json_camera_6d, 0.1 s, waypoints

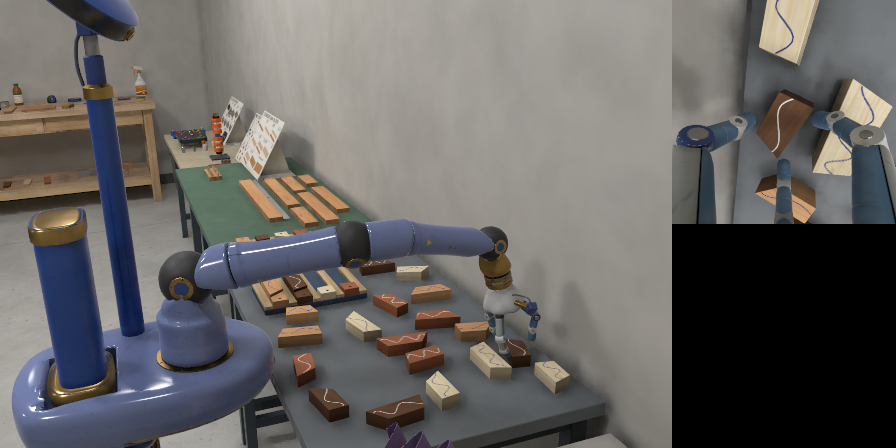R 406 268 1546, 27 90 34, -96 26 9, 73, tips 0 -44 147, 38 22 147, -39 22 147. Base. Camera 807, -3 -95 -32
{"arm": {"position": [0.406, 0.268, 1.546], "rotation": [0.010, 0.351, -0.936, -0.962, 0.259, 0.087], "gripper": 0.073, "thumb": [0.000, -0.044, 0.147], "index": [0.038, 0.022, 0.147], "middle": [-0.039, 0.022, 0.147]}, "base": [0.000, 0.000, 0.000]}

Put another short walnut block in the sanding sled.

{"arm": {"position": [0.409, 0.289, 1.553], "rotation": [0.001, 0.359, -0.933, -0.964, 0.249, 0.095], "gripper": 0.072, "thumb": [0.000, -0.045, 0.147], "index": [0.038, 0.022, 0.147], "middle": [-0.039, 0.022, 0.147]}, "base": [0.000, 0.000, -0.001]}
